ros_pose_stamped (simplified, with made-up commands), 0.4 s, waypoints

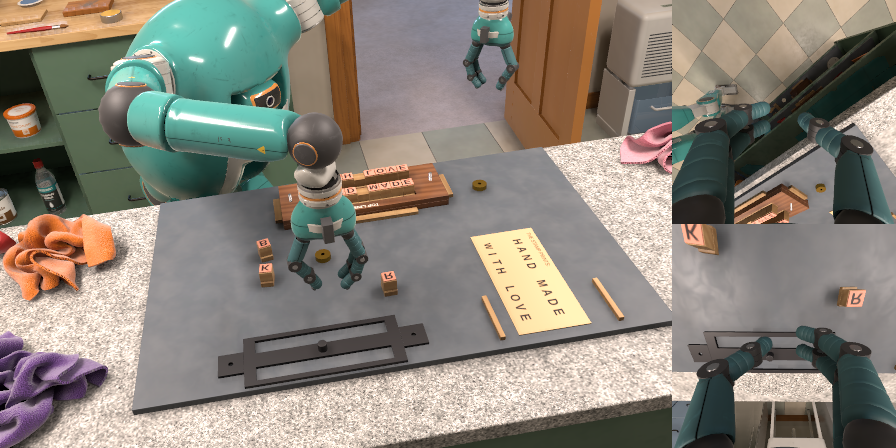R 619 -366 956, -1 0 -100, 67 74 -1, 26, tips 0 -22 145, 12 21 146, -12 21 147. L 534 327 965, 1 0 -100, 100 -2 1, 30, tips 0 24 146, 12 -23 147, -12 -23 147. Base. Camera 1116 -920 1605, -52 61 -60, 80 60 -9
right_pose: {position: {x: 0.6185, y: -0.3660, z: 0.9557}, orientation: {x: -0.359, y: -0.933, z: 0.001, w: 0.005}}
right_gripper: {position: 0.0257}
right_thumb: {thumb_x: 0.0000, thumb_y: -0.0217, thumb_z: 0.1452}
right_index: {index_x: 0.0115, index_y: 0.0212, index_z: 0.1464}
right_middle: {middle_x: -0.0115, middle_y: 0.0209, middle_z: 0.1466}
left_pose: {position: {x: 0.5342, y: 0.3270, z: 0.9647}, orientation: {x: 0.713, y: 0.701, z: 0.003, w: 0.004}}
left_gripper: {position: 0.0303}
left_thumb: {thumb_x: 0.0000, thumb_y: 0.0243, thumb_z: 0.1456}
left_index: {index_x: 0.0115, index_y: -0.0232, index_z: 0.1467}
left_middle: {middle_x: -0.0115, middle_y: -0.0231, middle_z: 0.1468}
base: {forward: 0.0000, left: 0.0000, turn_left: 0.000}

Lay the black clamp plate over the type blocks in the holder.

right_pose: {position: {x: 0.6461, y: -0.4315, z: 0.9427}, orientation: {x: -0.491, y: -0.871, z: 0.004, w: 0.003}}
right_gripper: {position: 0.0254}
right_thumb: {thumb_x: 0.0000, thumb_y: -0.0217, thumb_z: 0.1451}
right_index: {index_x: 0.0115, index_y: 0.0209, index_z: 0.1464}
right_middle: {middle_x: -0.0115, middle_y: 0.0203, middle_z: 0.1461}
left_pose: {position: {x: 0.5344, y: 0.3271, z: 0.9645}, orientation: {x: 0.713, y: 0.701, z: 0.003, w: 0.004}}
left_gripper: {position: 0.0309}
left_thumb: {thumb_x: 0.0000, thumb_y: 0.0240, thumb_z: 0.1455}
left_index: {index_x: 0.0115, index_y: -0.0225, index_z: 0.1467}
left_middle: {middle_x: -0.0115, middle_y: -0.0224, middle_z: 0.1468}
